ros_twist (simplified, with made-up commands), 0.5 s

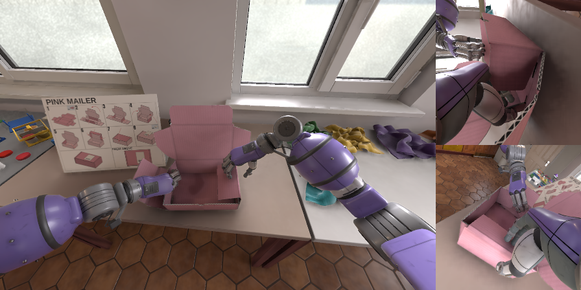R 473 -69 885, 1 10 -100, -5 99 9, 41, tips 15 19 124, 21 74 125, 4 76 125, -12 75 121. L 484 180 846, 81 0 -59, -2 100 -3, 12, tips 15 -33 124, 21 -60 125, 4 -60 125, -12 -61 121. Base. Head 0 43. Camera 173 0 1307, 73 0 -68, 0 -100 0

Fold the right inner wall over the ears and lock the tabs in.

right_twist: {linear: {x: 0.000, y: 0.000, z: 0.000}, angular: {x: 0.00, y: 0.00, z: 0.00}}
right_gripper: {position: 0.042}
right_thumb: {thumb_x: 0.000, thumb_y: 0.000, thumb_z: 0.000}
right_index: {index_x: 0.000, index_y: 0.000, index_z: 0.000}
right_middle: {middle_x: 0.000, middle_y: -0.002, middle_z: 0.001}
right_ring: {ring_x: 0.000, ring_y: 0.000, ring_z: 0.000}
left_twist: {linear: {x: 0.004, y: -0.024, z: -0.013}, angular: {x: 0.02, y: -0.21, z: 0.03}}
left_gripper: {position: 0.013}
left_thumb: {thumb_x: 0.000, thumb_y: 0.000, thumb_z: 0.000}
left_index: {index_x: 0.000, index_y: 0.000, index_z: 0.000}
left_middle: {middle_x: 0.000, middle_y: 0.000, middle_z: 0.000}
left_ring: {ring_x: 0.000, ring_y: 0.000, ring_z: 0.000}
cmd_vel: {linear: {x: 0.000, y: 0.000}, angular: {z: 0.000}}
head: {pan: 0.00, tilt: 0.00}
